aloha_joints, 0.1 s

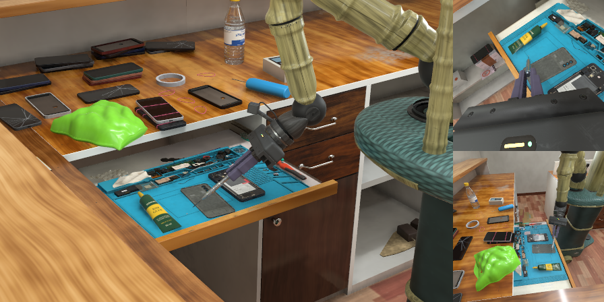R joints -49 54 -1 143 -15 -66 -5, 318 365 99, 31 69 -65, 91 -41 -1, 10. Torso joints 614. Camera -934 1242 869, 75 -51 -42, -56 -83 1
[-0.851, 0.949, -0.010, 2.487, -0.257, -1.145, -0.081, 0.09, 0.614]

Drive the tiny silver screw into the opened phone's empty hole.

[-0.843, 0.974, -0.008, 2.478, -0.269, -1.169, -0.083, 0.05, 0.614]
